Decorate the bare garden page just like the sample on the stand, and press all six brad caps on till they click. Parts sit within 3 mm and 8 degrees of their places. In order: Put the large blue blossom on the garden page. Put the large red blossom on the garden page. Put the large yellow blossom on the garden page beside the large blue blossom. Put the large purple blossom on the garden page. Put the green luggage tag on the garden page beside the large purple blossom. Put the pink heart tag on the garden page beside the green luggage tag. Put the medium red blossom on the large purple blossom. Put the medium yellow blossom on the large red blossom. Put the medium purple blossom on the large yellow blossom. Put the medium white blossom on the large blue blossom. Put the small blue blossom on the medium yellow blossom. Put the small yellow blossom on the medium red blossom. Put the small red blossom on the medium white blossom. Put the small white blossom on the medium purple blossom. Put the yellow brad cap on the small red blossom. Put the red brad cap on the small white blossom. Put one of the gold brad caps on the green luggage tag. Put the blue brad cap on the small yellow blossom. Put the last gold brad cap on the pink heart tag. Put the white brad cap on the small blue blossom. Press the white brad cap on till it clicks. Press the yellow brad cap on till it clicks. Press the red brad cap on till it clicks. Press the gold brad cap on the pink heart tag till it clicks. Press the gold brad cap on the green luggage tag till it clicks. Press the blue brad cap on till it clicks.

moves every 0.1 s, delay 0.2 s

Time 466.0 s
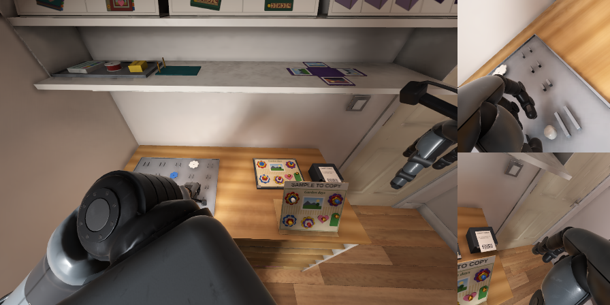C545 R589561299499600500580501559096t517487622i529606623m506607625r482607621e609531205 L461672344500600500498501400013t517474607i526433608m506457574r487460567e416595246 E554544

L506511498500494500500e508510500
L505512498500495500500e503506504
L503511499500497500500e501504505
L501509499
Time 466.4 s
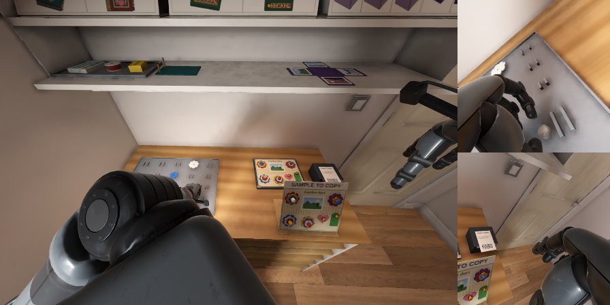C545 R589561299499600500580501559096t517487622i529606623m506607625r482607621e608531205 L462674344501600500503500400013t517474607i526433608m506457574r487460567e418598246 E554544

L500506500
L499503500
hold
Li500500501
